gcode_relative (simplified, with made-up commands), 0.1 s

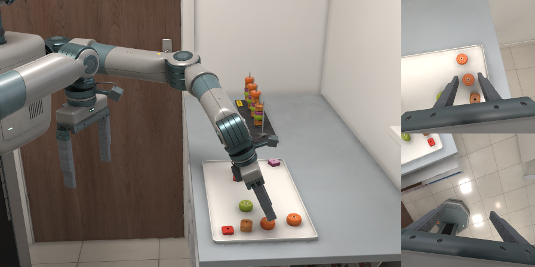R 486 -192 1075, 0 0 -100, 0 -100 0, 128. L 838 109 882, 36 19 -91, 46 -89 0, 56. Base. Camera 1161 -1058 1644, -37 83 -41, 91 41 0

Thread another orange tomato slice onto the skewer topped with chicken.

T2 G91 G1 X-0.2 Y1.3 Z-11.1
